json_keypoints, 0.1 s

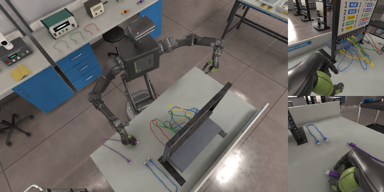R 504 -312 14, 32 55 -77, 86 -51 0, 14, tips 16 27 124, 15 67 125, 6 43 74, -10 40 66, -22 39 59. L 331 421 284, -11 -63 -77, -99 17 1, 14, tips 15 -26 124, 15 -67 126, 7 -44 74, -10 -40 66, -21 -39 60. Base. Camera 859 -321 1322, -46 18 -87, 45 89 -6
{"right": {"points": [465.6, -378.2, 106.5, 489.4, -303.6, 14.0, 518.5, -320.7, 13.9], "thumb": [15.6, 26.6, 124.2], "index": [15.3, 67.4, 125.5], "middle": [6.1, 43.2, 74.1], "ring": [-9.7, 40.2, 65.8], "little": [-21.6, 39.3, 59.1]}, "left": {"points": [344.7, 497.2, 376.3, 314.3, 424.3, 284.3, 348.1, 418.6, 284.0], "thumb": [15.4, -26.3, 124.5], "index": [15.3, -67.3, 125.6], "middle": [6.6, -43.8, 74.4], "ring": [-9.9, -40.1, 65.9], "little": [-21.0, -39.4, 59.5]}, "base": [0.0, 0.0, 0.000]}

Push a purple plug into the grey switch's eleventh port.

{"right": {"points": [465.5, -379.9, 107.7, 489.4, -305.6, 15.0, 517.6, -322.2, 14.8], "thumb": [14.6, 28.5, 124.2], "index": [15.2, 64.6, 125.4], "middle": [5.7, 43.4, 73.8], "ring": [-9.7, 40.3, 66.0], "little": [-21.5, 39.4, 58.4]}, "left": {"points": [344.8, 496.9, 376.4, 314.3, 424.1, 284.4, 348.0, 418.4, 284.1], "thumb": [15.4, -26.4, 124.5], "index": [15.1, -67.1, 125.6], "middle": [6.6, -43.9, 74.6], "ring": [-9.9, -40.0, 65.5], "little": [-20.7, -39.4, 59.6]}, "base": [-0.1, 0.2, 0.000]}
